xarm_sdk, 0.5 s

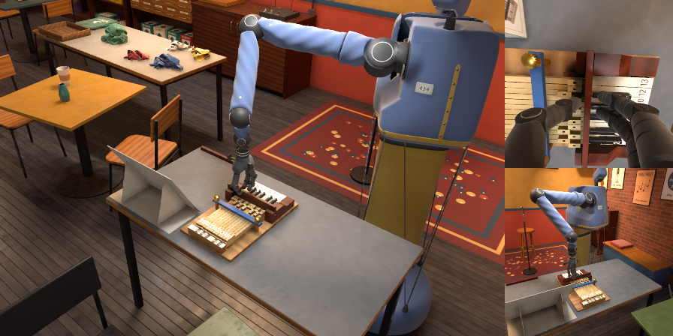R 352 -744 110, -1 3 -100, -91 42 2, 27, tips 0 -25 176, 15 24 178, -15 24 178. Base. Camera 1926 -307 1293, -81 -20 -55, -26 97 2
arm.set_servo_cartesian([351.8, -744.4, 109.9, 178.9, 1.2, -114.9])
arm.set_gripper_position(148)
arm.move_thumb(0.0, -25.2, 176.0)
arm.move_index(15.2, 23.9, 177.9)
arm.move_middle(-15.2, 23.7, 177.7)
base.move(0.0, 0.0, 0.0)

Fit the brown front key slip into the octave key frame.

arm.set_servo_cartesian([282.5, -793.2, 133.3, 181.9, 1.1, -114.3])
arm.set_gripper_position(153)
arm.move_thumb(0.0, -25.7, 175.9)
arm.move_index(15.2, 24.5, 177.9)
arm.move_middle(-15.2, 24.3, 177.7)
base.move(0.1, 0.0, 0.0)
